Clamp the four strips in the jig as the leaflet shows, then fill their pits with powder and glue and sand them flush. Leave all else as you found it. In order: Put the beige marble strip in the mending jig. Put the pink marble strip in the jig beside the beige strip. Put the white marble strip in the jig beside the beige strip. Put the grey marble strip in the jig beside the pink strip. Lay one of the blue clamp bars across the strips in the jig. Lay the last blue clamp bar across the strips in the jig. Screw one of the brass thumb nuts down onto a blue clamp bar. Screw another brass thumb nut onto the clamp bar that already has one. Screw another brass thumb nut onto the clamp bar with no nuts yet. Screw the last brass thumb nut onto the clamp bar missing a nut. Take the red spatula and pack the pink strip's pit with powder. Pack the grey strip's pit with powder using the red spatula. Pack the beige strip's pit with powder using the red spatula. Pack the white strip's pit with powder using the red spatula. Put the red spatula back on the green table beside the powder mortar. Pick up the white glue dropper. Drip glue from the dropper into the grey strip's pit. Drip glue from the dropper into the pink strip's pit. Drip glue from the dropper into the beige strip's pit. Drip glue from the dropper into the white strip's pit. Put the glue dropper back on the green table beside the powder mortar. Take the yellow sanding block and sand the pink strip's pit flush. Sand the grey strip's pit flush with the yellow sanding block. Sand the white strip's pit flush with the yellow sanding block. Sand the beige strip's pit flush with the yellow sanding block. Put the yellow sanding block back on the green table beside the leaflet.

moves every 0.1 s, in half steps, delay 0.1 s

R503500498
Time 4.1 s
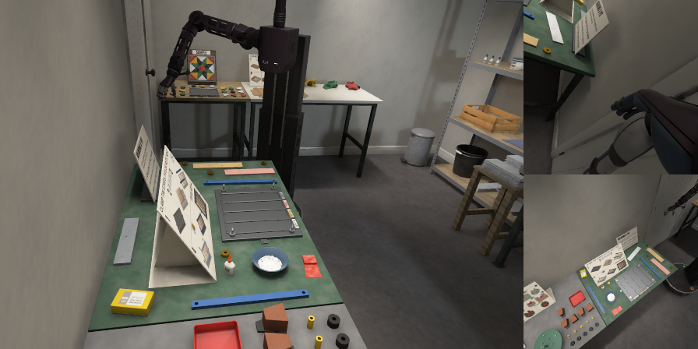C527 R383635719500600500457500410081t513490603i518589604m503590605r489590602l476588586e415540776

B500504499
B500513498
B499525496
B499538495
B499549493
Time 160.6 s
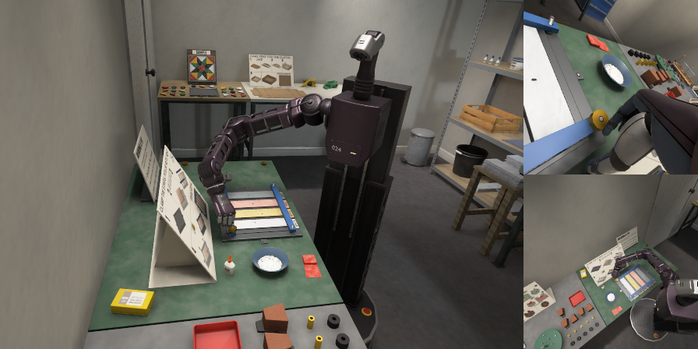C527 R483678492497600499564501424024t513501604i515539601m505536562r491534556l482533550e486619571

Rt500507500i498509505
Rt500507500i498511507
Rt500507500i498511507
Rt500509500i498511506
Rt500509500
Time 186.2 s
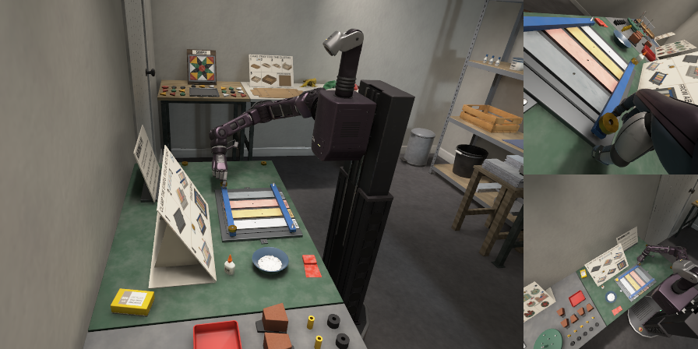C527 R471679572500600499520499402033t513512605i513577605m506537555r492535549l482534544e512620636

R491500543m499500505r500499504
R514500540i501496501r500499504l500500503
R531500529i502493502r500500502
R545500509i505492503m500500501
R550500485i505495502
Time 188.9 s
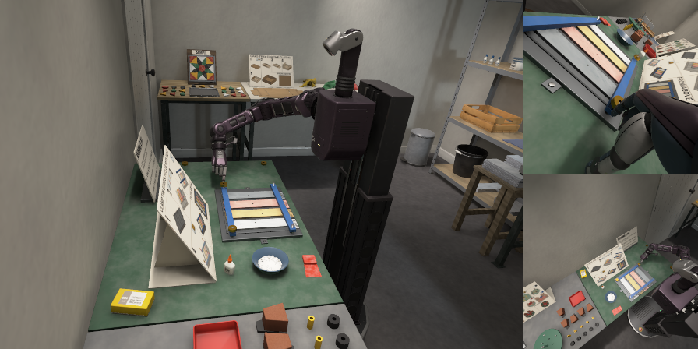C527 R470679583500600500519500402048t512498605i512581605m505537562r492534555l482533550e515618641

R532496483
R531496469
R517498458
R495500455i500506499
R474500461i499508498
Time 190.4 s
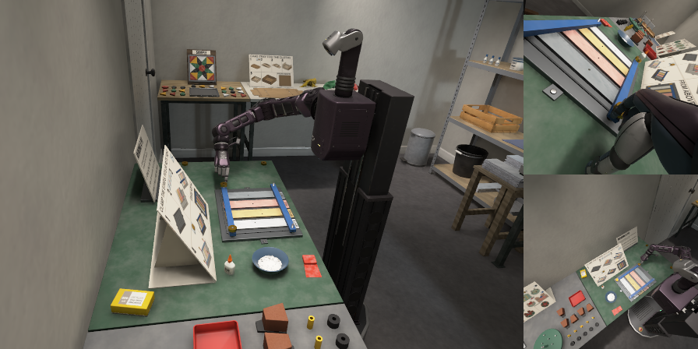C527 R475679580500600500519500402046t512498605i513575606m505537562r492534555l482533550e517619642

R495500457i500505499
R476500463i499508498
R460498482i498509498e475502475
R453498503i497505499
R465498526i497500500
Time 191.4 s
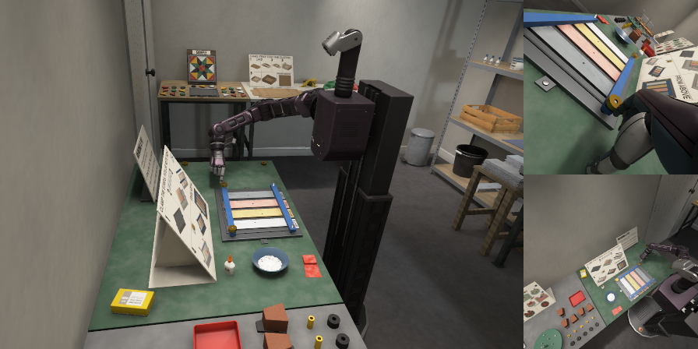C527 R469679582500600500519500402048t512498605i510580605m505537562r492534555l482533550e514619640

R533498471i502499501
R517498458i501503500
R495500457
R474500463i499508498
R460498482i498508498
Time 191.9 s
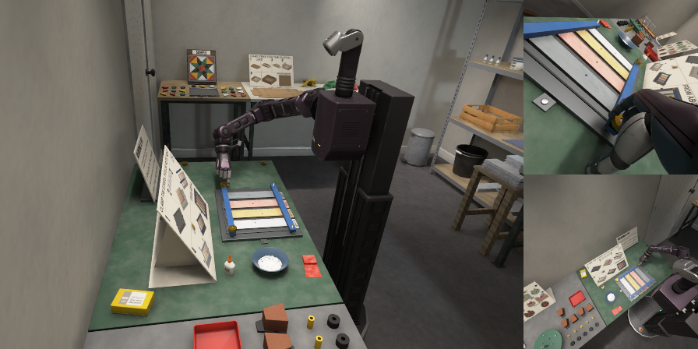C527 R474680574500600500520500402048t512498605i516579606m505537562r492534555l482533550e514621639

R453498503i496504498
R465500526
R484500540i498496501
R510498541
R529498533i501493502
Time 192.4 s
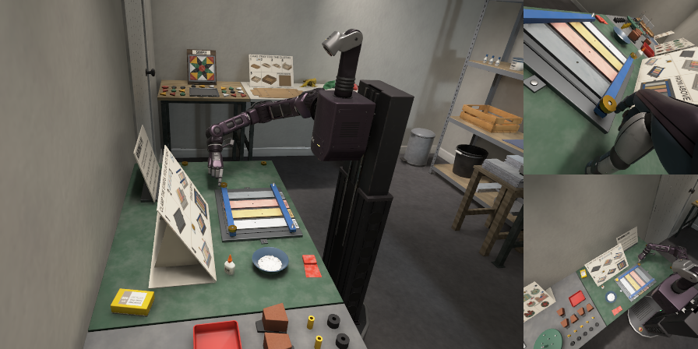C527 R467679580500600500519500402051t512498605i509586603m505537562r492534555l482533550e513620638

R541500512i502493502e521486526
R545500491i503496502
R533498471i502499501
R516500460i502502500
R495502457i502507499
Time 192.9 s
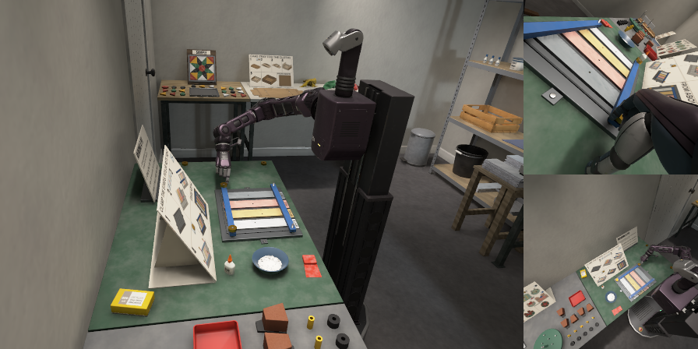C527 R475679579500600500519500402044t512498605i513572607m505537562r492534555l482533550e517618642

R478502461i500510498
R476500475i499510498
Ri498506498
R496500498i498502499
Ri498499500
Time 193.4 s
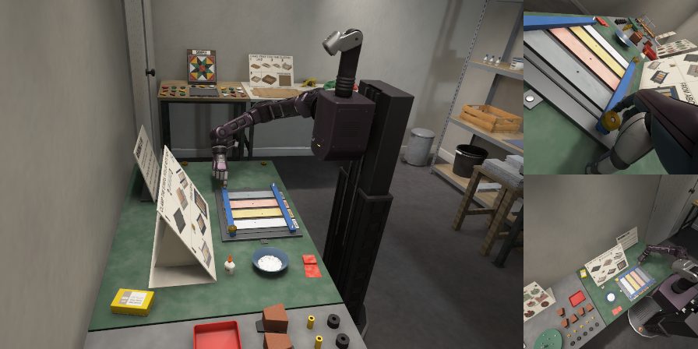C527 R472680573500600500520500402050t512498605i514584604m505537562r492534555l482533550e513621638

Ri498497501
R494498501
R477498508
R470500519
R476500534i499495501
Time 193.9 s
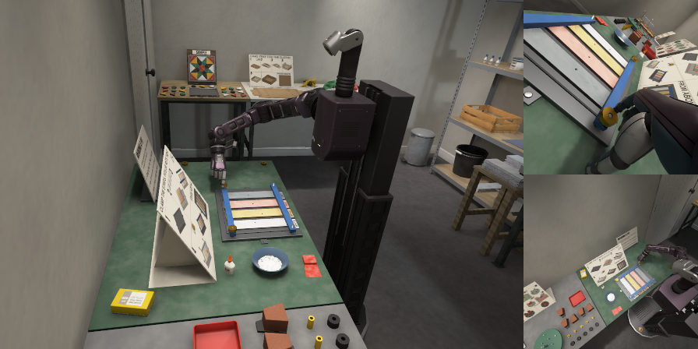C527 R469679574500600500520500402050t512498605i513585605m505537562r492534555l482533550e512621637

R495500542i500493501
R518500542i501492502
R535500526i502492502
R546500505i503495501
R538498482i501500500
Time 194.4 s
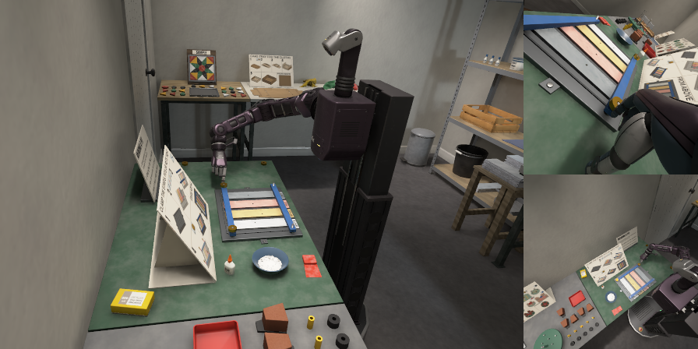C527 R472680582500600500519500402046t512498605i512577606m505537562r492534555l482533550e516619642

R524500464i500503500
R504500458
R484500458i499508499
R467498470i498509498e473504473
R455498491i498510497
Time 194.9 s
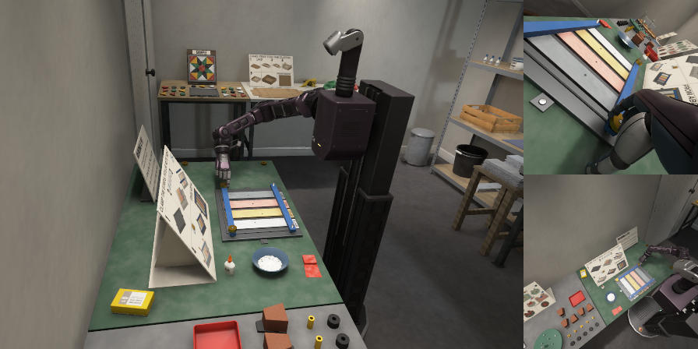C527 R474680574500600500520500402046t512498605i516576607m505537562r492534555l482533550e515621640

R456498513
R463498528i494503498
R490500541i496494501
R516500542i497491502
R535500526i500490503
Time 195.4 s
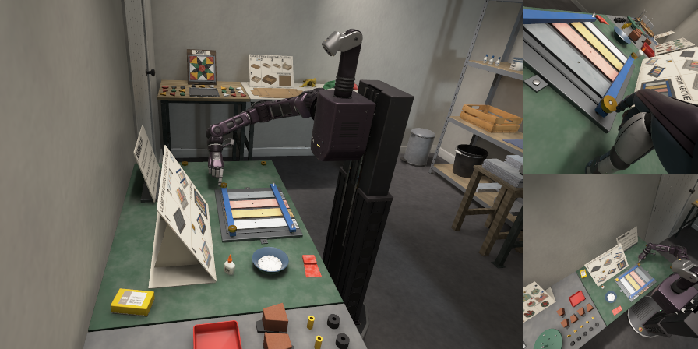C527 R467680579500600500519500402053t512498605i509590602m505537562r492534555l482533550e512620637

R547500509i502487504
R554502488i504486504
R555504472i505486504
R546506463i505488503
R533510459i505492502
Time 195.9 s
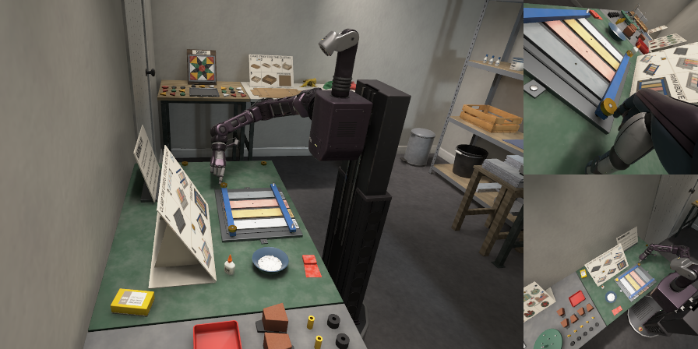C527 R469678577497600498512499401045t512498605i509575606m505537562r492534555l482533550e516619642

R517512470i505498501
R501514488i504506500
R495512508i504512500
R493508527i505514499
R502506536i506513499
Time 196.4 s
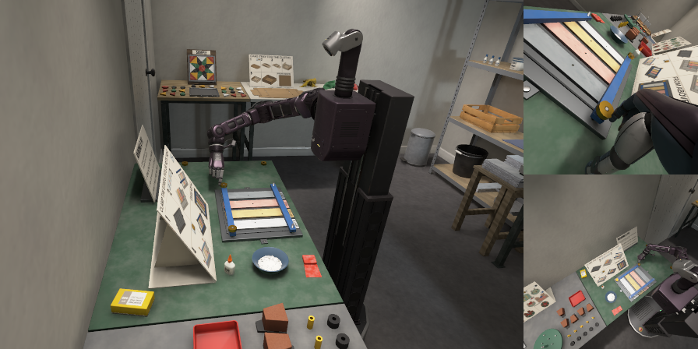C527 R467679577499600499518499402046t512498605i512575606m505537562r492534555l482533550e513621637

R518506538i505509499
R536504524i506503500
R549500507i508497501e520486524
R556500486i510494502
R556502468i511494502
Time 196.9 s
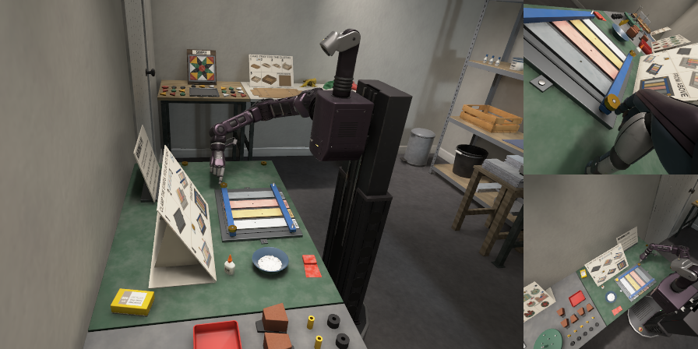C527 R468679581498600499514500401050t512498605i508585604m505537562r492534555l482533550e516619641

R547504459
R533508455i511503501
R527510455i511510500
R529512453i511518500
R533512453i511527499
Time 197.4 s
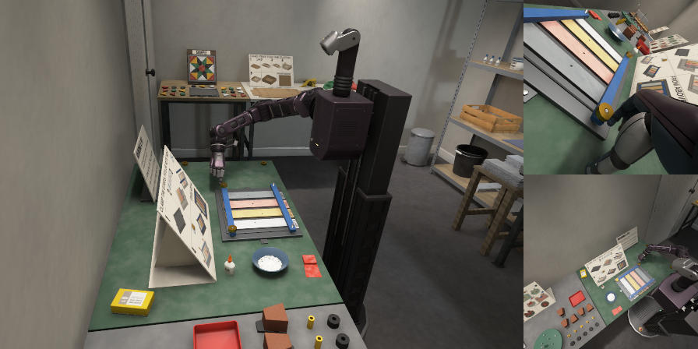C527 R469678574497600499514499401037t512498605i512558605m505537562r492534555l482533550e514620639

R537510454i511536498
R539510458i512546496
Ri513552494
R511500491t500504500i497503499
Ri490491503
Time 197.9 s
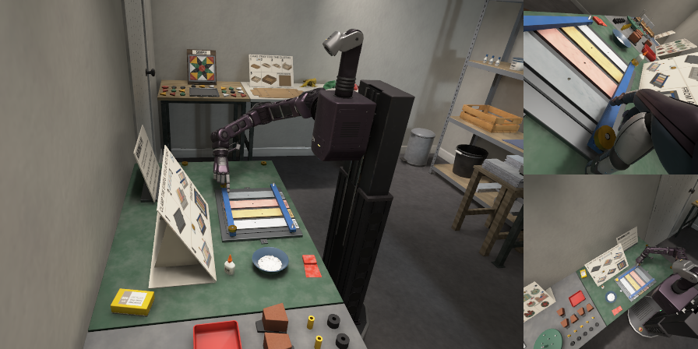C527 R474679566499600500519500402056t512498605i525597601m505537562r492534555l482533550e512622635

R496504504t500504500i490488504
Rt500504500
Rt500504500
Rt500504500
Rt500504500
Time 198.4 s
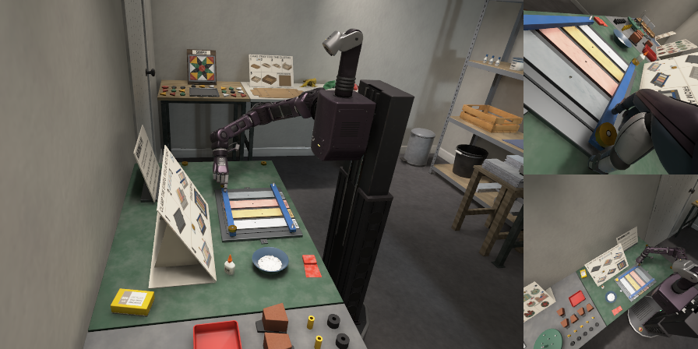C527 R473680567500600500519500402043t512505605i513584605m505537562r492534555l482533550e511622635

hold
Rt500503500
hold
Rt500502500
hold
Ri499495501
Rt501514499i500482502m500500498r500500498l500500499
Rt500502500i500496500m500500501r499500500l500499500
Rt500501500i500501499m500500501r500500501
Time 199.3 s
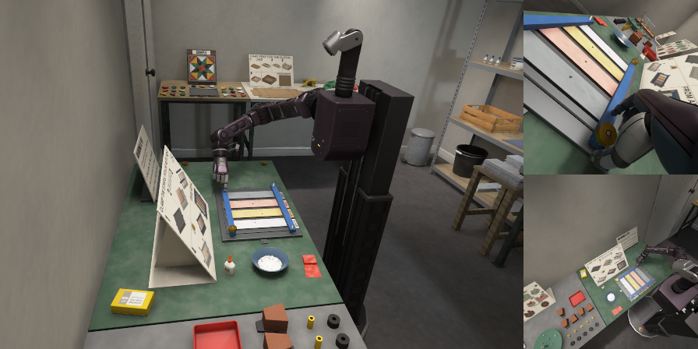C527 R473680567500600500519500402028t513515604i513574607m505537561r492534555l482533549e511622635

Rt500499500i500504498m500500501r500500501l500500501
Rt500501500i500499499
Rt500502500i500496500
Rt500503500i500494500
Rt500503500i500495500
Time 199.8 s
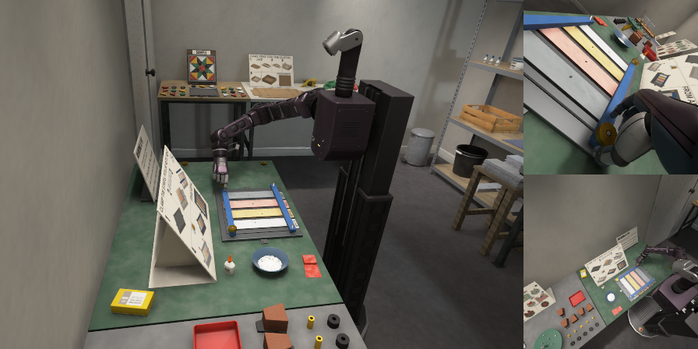C527 R473680567500600500519500402029t513515605i513575605m505537562r492534556l482533550e511622635

Rt500503500i500495500
Rt500503500i500495500
Rt500503500i500495500
Rt500503500i500495500
Rt500499500i500495500
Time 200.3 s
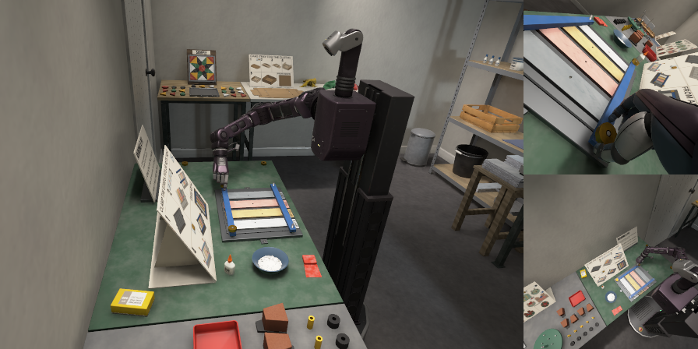C527 R473680567500600500519500402021t513519605i513567605m505537562r492534556l482533550e511622635

Ri500495500
Ri500495500
Ri500495500
Ri500495500
Ri500495500
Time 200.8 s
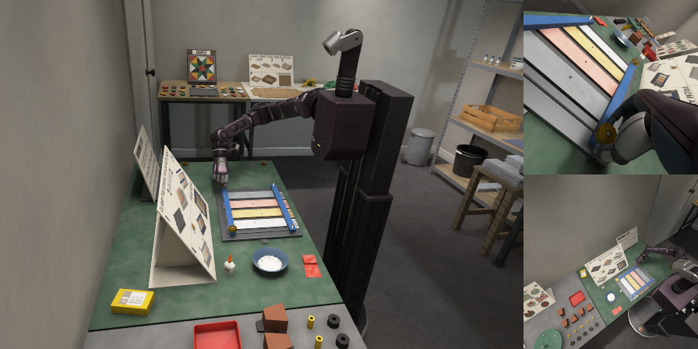C527 R473680567500600500519500402018t513518605i513561605m505537562r492534556l482533550e511622635

Ri500494500
Ri500494500
Rt500502500i500497500
Rt501517496i502484495m500500499r500500498l500500499
Rt503530489i505471487m500500497l500500498
Rt504537483i507465480r500500497l501500498
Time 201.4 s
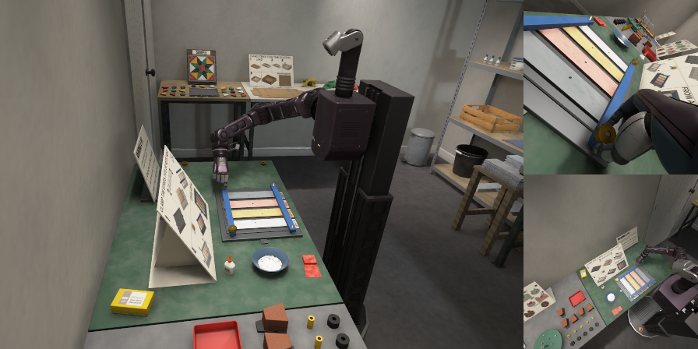C527 R473680567500600500519500402014t513520604i513555606m505537562r492534555l482533550e511622635

Rt504535484m500500497l501500498
Rt505536484i507464480m500500497r500500498l501500498
Rt505536483r500500498l500500498
Ri507465480m500500497r500500498l500500498
hold
Rm500500498r500500498l500500498
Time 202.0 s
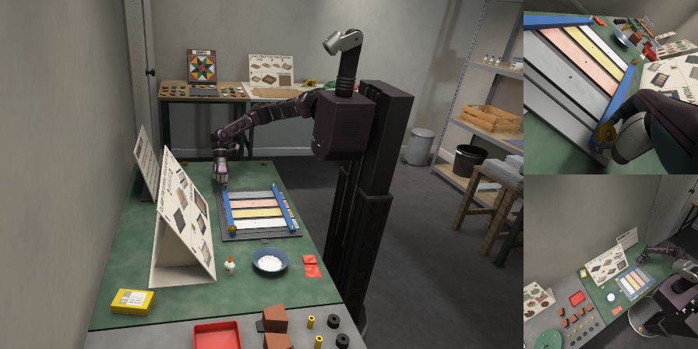C527 R473680567500600500519500402012t512521604i513555605m505537556r492534551l482533546e511622635

Rm500500498r500500498
hold
R500500498500506500500
R500500500502540500500m500501498r500501499l500501499
R500500500502576500500
R502502500502594500500
R502502500500594500500
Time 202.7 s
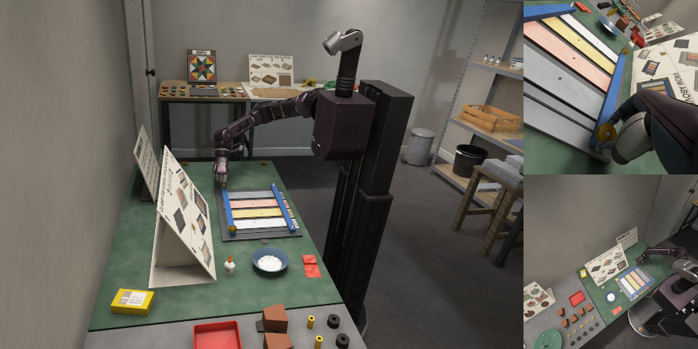C527 R473680567500600501485501401012t511521604i513555605m505538552r492534548l482534544e516621640

R502502500500594500500t507536483r499501499l500501499
R502502500500598500500
R500500500500600502500
R500500500500600502500
R500500500500578502500t511535483i507465481r500501499
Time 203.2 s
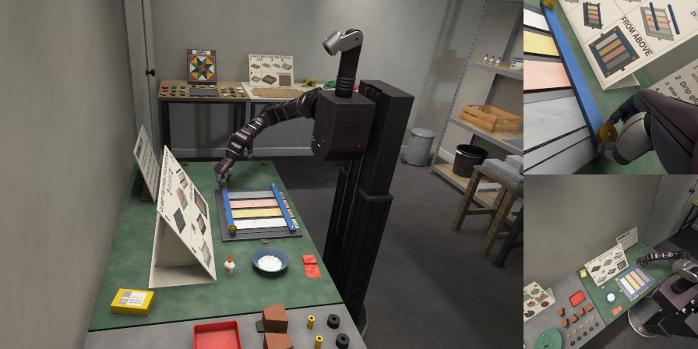C527 R473680567501600500416500445012t509522604i513555605m505538552r491535547l482535543e521629640

R502500500500550502500
R502500500502534500500
R502500500502528500500e494512483
R502500500502528500500
R504498496500528500500e482500484
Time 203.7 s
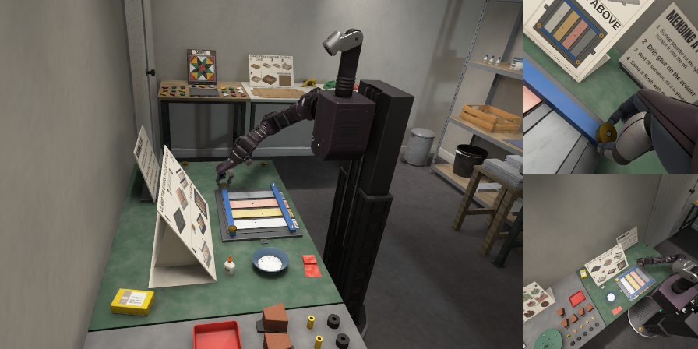C527 R473680567500600500402500480012t510522604i513555605m505538552r491536547l482535543e521635635

R505500494500528498500e451456491
R502500500500520498500t512536483e448442496
hold
hold
hold
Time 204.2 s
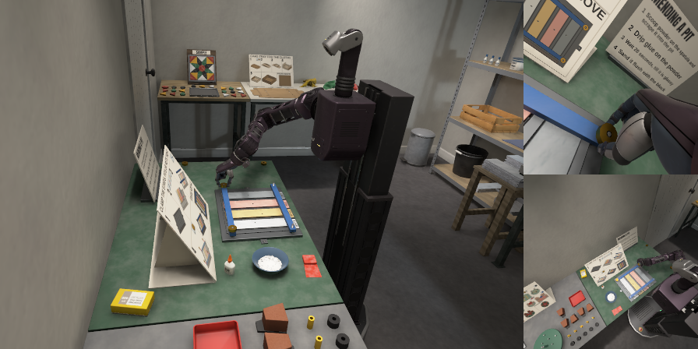C527 R473680567500600499400500498012t509522604i513555605m505538552r491536547l482535542e514628634

R504498500t508523492i503477491
R504496500t501504499i500496499e496492502
R504494500t500498500i501502500e494490501
R504494500502494500500t500496500i501503500e495486506
R502496500502456500500t501492500i501506500m500500502r500499501l500500501
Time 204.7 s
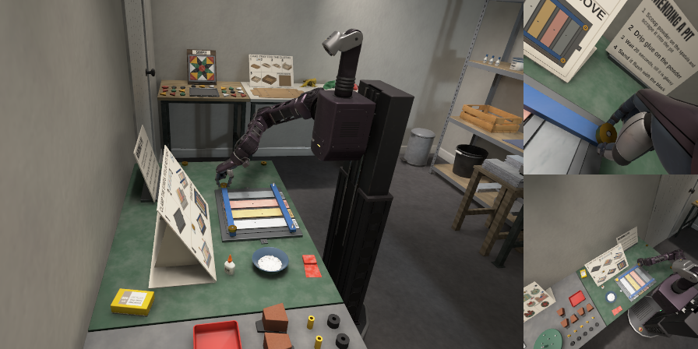C527 R473680567500600500400500497016t509520604i513558606m505538552r491536547l482535542e513626634

R502498498500414500500t502491500i500509499m500499505
R502500500500390500500t502494500i500507499r500500504l500499503
R502498498498388500500t502498500i499503500m500500505r500499503l501498505
R500496498498402500500m500500505r500499506e486438515
R498496498498416500500t501501500i500499500l500500502
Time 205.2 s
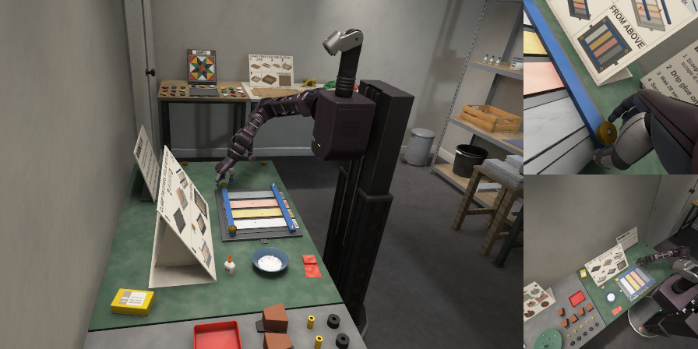C527 R474680567501600501430502428028t512512604i513567605m505537558r491535550l482533547e514613642

R496496498498422500500i500499500m500500503r500499504l500500501
R498496498498424500500r500500502l500500501
R498496498498424502500m500500501l501499502
R500498498498430500500t500505500i500495500
R500500496498454500500
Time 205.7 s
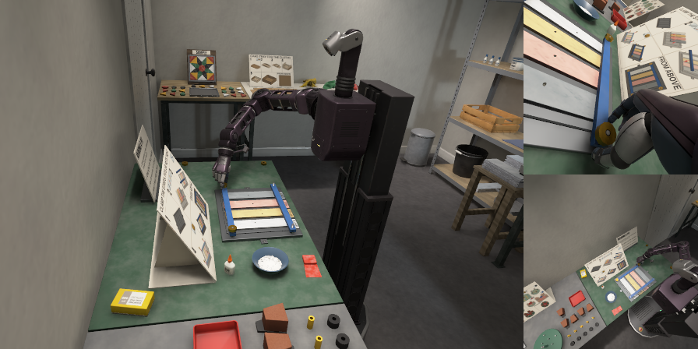C527 R473679567500600501491501400026t512513604i513566605m505537562r492534555l482533549e508608638

R502500496498480500500i500495500
Rt500504500i500495500
R502502498i500495500
Rt500503500i500495500
Rt500499500i500495500
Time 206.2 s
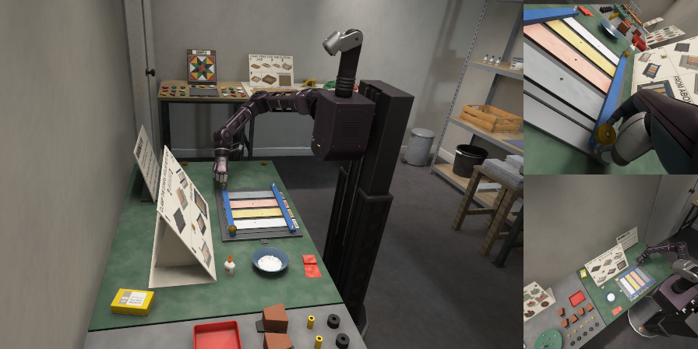C527 R473680567500600500505500400017t512518604i513559605m505537562r492534555l482532550e507609637

Rt501512497i501487496m500500499r500500499
Rt503526491i504475489m500500497r500500497l500500498
Rt505537484i507466482
R502500500500516500500i505468483m500500497l501500498
R504500500502546500500i504467482m500500497r500500498l501501498
R502500500502570500500r500500498
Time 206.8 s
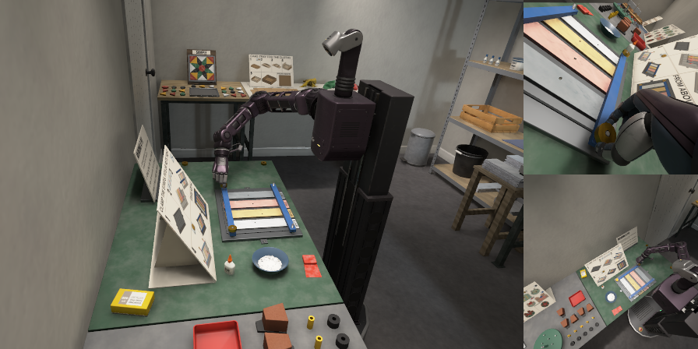C527 R473680567500600500501500400013t511521604i514555605m505537559r492534553l482532548e508609637

R500500500500576500500t509535484m500500497r500500498l500500498e524502523
R500500500500578500500
R498500502500582500500t515535484i505468483m500500498r500500498l500500498
R498498502500588502500t517535484m500500498r500500498
R498498502500576502500
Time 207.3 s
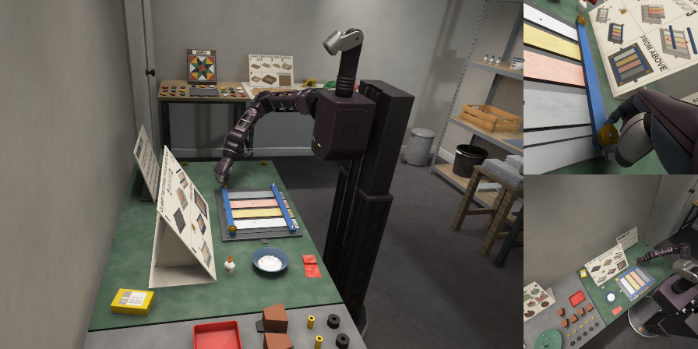C527 R474680566501600500442501418011t502522603i515555605m505537555r492534550l482533545e513611642

R498498504500554502500t520534484m500501498r500501498l500501499
R498498504502538502500
R495498508502534502500
R493498507502534502500
R493500511502536500500t499525487r500501499l500501499
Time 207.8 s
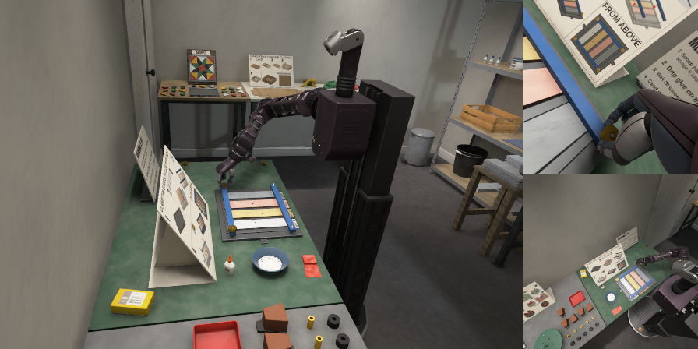C527 R474680565500600499411499454000t521540598i515550604m505538553r492535548l482534543e514620639

R500498516502552500500t495509496i505471482
R504496519504572500500t495506499i505473484e485528468
R504498504500490500500r499501500e502494504
Rt495507497i505472483
hold
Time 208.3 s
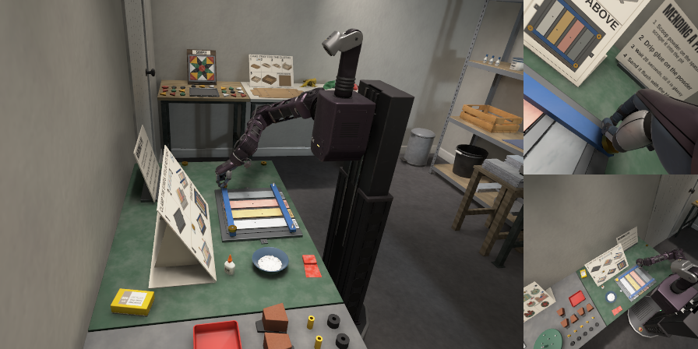C527 R473680564501600499402501478000t522547595i514544603m505538553r492536547l482535542e513623636

hold
R505498509
hold
R507496513502512500500t495507495
R506496515502524500500
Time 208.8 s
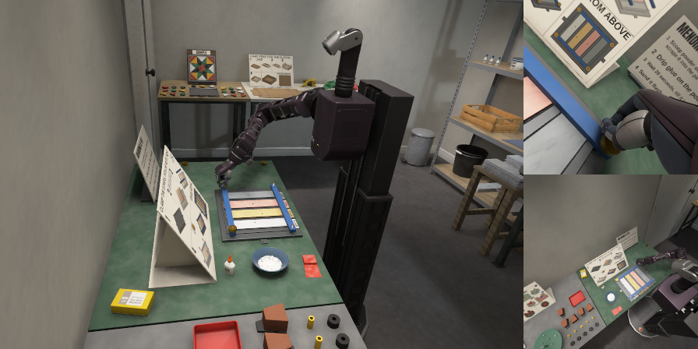C527 R473680564500600498406500467000t522548595i514544603m505538553r491536547l482535542e514622637

R506494519504530500500
R508494523504532500500
R507492525506534501500i505473482
R507492529506534501500e491500493
R507492529506524501500e492494497
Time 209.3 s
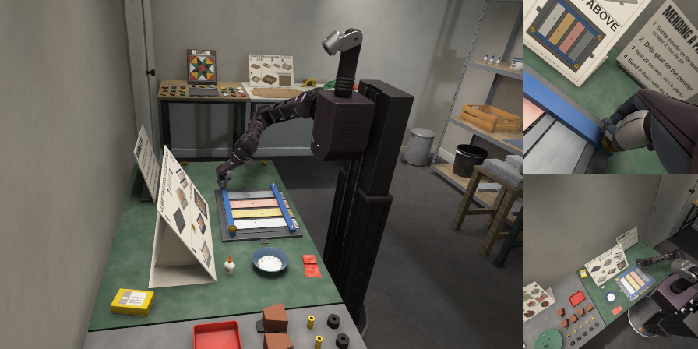C527 R473680564500600499401500488000t523548595i515546604m505538553r491536547l482535542e513625634

R507492529504512500500t494507496e498490504
hold
Ri504472481
hold
R505492529t494505497i503474483l500500501
Rt492491504i500488493m500499504r500500501l501499503
R503490528t492472509i499509501m500498506r501498505l501498506
